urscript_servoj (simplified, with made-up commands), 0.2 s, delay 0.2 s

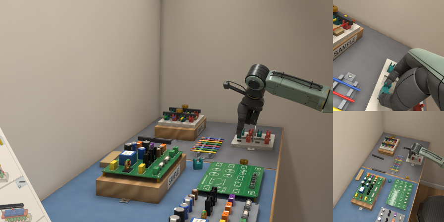R joints 3 0 104 -37 -90 87, 523 -148 905, 21 -1 -98, -2 -100 0, 9, tips 20 36 148, 22 75 150, 8 54 76, -14 51 68. Torso joints 770. Base. Camera 300 1483 1320, 29 -93 -21, -95 -31 2
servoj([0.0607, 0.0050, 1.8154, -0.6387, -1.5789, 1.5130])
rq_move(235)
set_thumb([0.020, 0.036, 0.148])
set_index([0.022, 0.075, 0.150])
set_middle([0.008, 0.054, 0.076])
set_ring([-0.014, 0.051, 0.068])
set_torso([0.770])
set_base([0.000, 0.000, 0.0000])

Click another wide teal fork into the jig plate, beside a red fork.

servoj([0.0635, 0.0017, 1.8121, -0.6347, -1.5693, 1.5143])
rq_move(255)
set_thumb([0.023, 0.058, 0.141])
set_index([0.025, 0.053, 0.143])
set_middle([0.008, 0.053, 0.077])
